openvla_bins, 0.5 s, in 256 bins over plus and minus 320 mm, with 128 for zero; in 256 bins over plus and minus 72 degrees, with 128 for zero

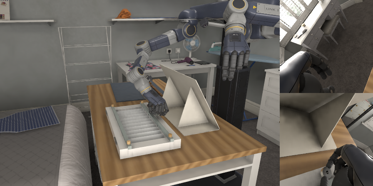R 92 117 1040, 3 95 30, 87 12 -48, 10, tips 18 29 106, 18 64 108, 6 44 65, -11 42 57, -22 42 52. L 291 -60 686, 2 95 31, 29 -31 91, 21, tips 14 -29 124, 24 -65 126, 6 -65 125, -10 -40 66, -21 -39 60. Base. Camera 490, -2 -95 -31

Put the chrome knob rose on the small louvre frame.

128 130 129 128 128 128 0 128 128 128 128 128 128 128 128 128 128 128 128 128 128 128 128 128 128 128 128 128 57 128 128 128 128 128 128 128 128 128 128 128 128 128 128 128 128 128 128
